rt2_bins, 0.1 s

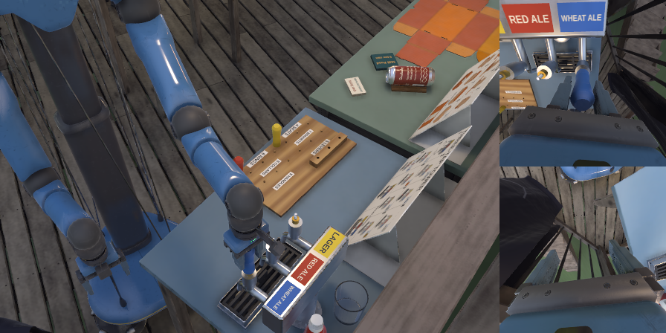R 478 -165 150, 0 0 -100, 0 100 0, 94. L 721 137 319, -1 0 -100, 10 -100 0, 41. Base. Camera 1244 -154 1341, -56 33 -76, 54 84 -4

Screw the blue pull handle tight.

0 128 128 128 128 128 128 0 128 128 128 128 128 165 143 128 128 128
